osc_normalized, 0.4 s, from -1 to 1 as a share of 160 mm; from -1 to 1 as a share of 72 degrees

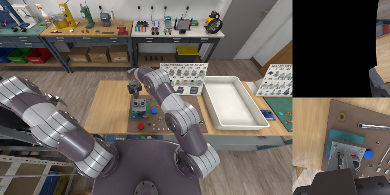R 504 84 176, -1 0 -100, 40 -92 0, 14. L 354 595 217, 1 1 -100, 85 -52 0, 94. Base. Head 0 55. Camera 15 3 855, 57 0 -82, 0 -100 0

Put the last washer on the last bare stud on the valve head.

[0.000, 0.000, 0.000, 0.000, 0.000, 0.000, 0.75, 0.000, 0.000, 0.000, 0.000, 0.000, 0.000, -1.00, 0.000, 0.050, 0.000, 0.000, 0.000]
